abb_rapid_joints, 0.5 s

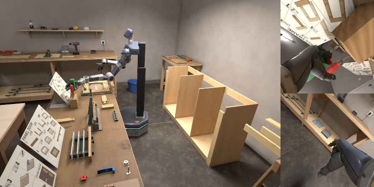R joints 54 36 -67 87 -4 -84 72, 540 -364 40, 10 -2 -100, 53 -84 7, 72, tips 15 -12 123, 15 105 124, 6 43 74, -10 40 66, -21 39 60. L joints 23 48 18 45 -93 -24 -15, 605 686 194, -11 99 1, -99 -11 11, 84, tips 15 3 124, 21 -96 125, 4 -96 125, -13 -97 122, -27 -94 107. Torso joints 570. Base. Camera -57 2323 924, -2 -91 -42, -100 1 3
T_ROB_R: MoveAbsJ [54.0,36.4,-66.9,87.1,-4.2,-84.4,72.5], vmax, fine, tool0;
T_ROB_R: g_MoveTo 71.7;
T_ROB_R: Set_thumb [14.8,-12.2,123.0];
T_ROB_R: Set_index [15.4,105.5,123.8];
T_ROB_R: Set_middle [6.4,43.4,73.9];
T_ROB_R: Set_ring [-10.1,40.2,65.9];
T_ROB_R: Set_little [-21.3,39.0,59.6];
T_ROB_L: MoveAbsJ [23.4,47.9,17.8,44.7,-93.0,-24.1,-15.2], vmax, fine, tool0;
T_ROB_L: g_MoveTo 83.8;
T_ROB_L: Set_thumb [14.9,2.7,124.2];
T_ROB_L: Set_index [21.1,-96.0,125.2];
T_ROB_L: Set_middle [3.9,-96.3,125.4];
T_ROB_L: Set_ring [-12.7,-96.9,121.6];
T_ROB_L: Set_little [-26.6,-93.6,107.4];
Set_torso [570.0];
Set_base [0.0,0.0,0.0];

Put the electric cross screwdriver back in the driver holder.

T_ROB_R: MoveAbsJ [54.1,36.4,-66.9,87.0,-4.2,-84.3,72.5], vmax, fine, tool0;
T_ROB_R: g_MoveTo 71.9;
T_ROB_R: Set_thumb [14.6,-12.5,122.9];
T_ROB_R: Set_index [14.7,105.4,123.4];
T_ROB_R: Set_middle [6.3,43.4,74.0];
T_ROB_R: Set_ring [-10.2,40.1,65.9];
T_ROB_R: Set_little [-20.4,38.2,58.9];
T_ROB_L: MoveAbsJ [14.0,43.3,20.8,52.8,-90.8,-30.0,-19.0], vmax, fine, tool0;
T_ROB_L: g_MoveTo 84.1;
T_ROB_L: Set_thumb [15.1,3.5,124.3];
T_ROB_L: Set_index [21.2,-96.0,125.2];
T_ROB_L: Set_middle [3.9,-96.5,125.4];
T_ROB_L: Set_ring [-12.9,-97.0,121.4];
T_ROB_L: Set_little [-27.5,-97.1,105.4];
Set_base [0.0,-0.2,0.0];
